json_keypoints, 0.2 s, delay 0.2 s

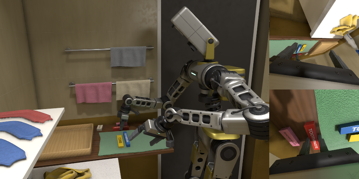R 536 -209 23, 27 -10 -96, -11 98 -14, 27. L 409 239 154, 61 -38 -70, 79 41 46, 110. Base. Camera 438 1022 571, 0 -97 -23, -100 1 -3
{"right": {"points": [504.0, -196.0, 138.1, 538.5, -231.7, 26.4, 533.5, -185.4, 19.9]}, "left": {"points": [336.2, 283.9, 237.7, 460.1, 265.2, 183.6, 357.6, 212.3, 123.5]}, "base": [0.0, 0.0, 0.000]}

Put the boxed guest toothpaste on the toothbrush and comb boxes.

{"right": {"points": [504.3, -194.6, 147.7, 538.5, -227.5, 35.5, 534.1, -186.8, 29.9]}}
